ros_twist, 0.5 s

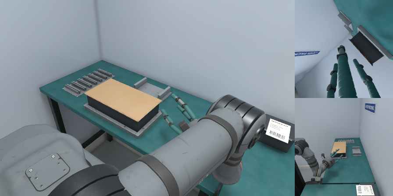R 556 12 146, 50 87 2, 0 2 -100, 70. Base. Camera -7 -240 613, 68 45 -58, 57 -82 4

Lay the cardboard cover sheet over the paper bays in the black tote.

finished: true
